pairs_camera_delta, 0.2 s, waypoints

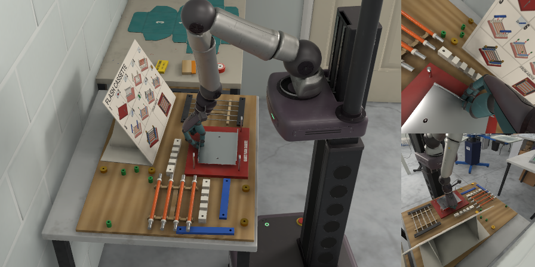R -4 37 2013, 33 77 55, -93 18 31, 0, tips 15 40 124, 24 54 125, 6 55 124, -10 43 56, -22 41 51. Base. Camera 1345, -1 -78 -63

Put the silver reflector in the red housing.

position x=+0 y=+4 z=+4 rotation rx=+0.6 ry=-0.2 rz=+0.1 thumb thumb_x=+2 thumb_y=+13 thumb_z=-5 index index_x=-2 index_y=-7 index_z=-3 middle middle_x=-1 middle_y=-4 middle_z=-2 ring ring_x=+0 ring_y=+0 ring_z=+0 little little_x=+1 little_y=-1 little_z=+1 | base forward=+0 left=+0 turn_left=+0.0
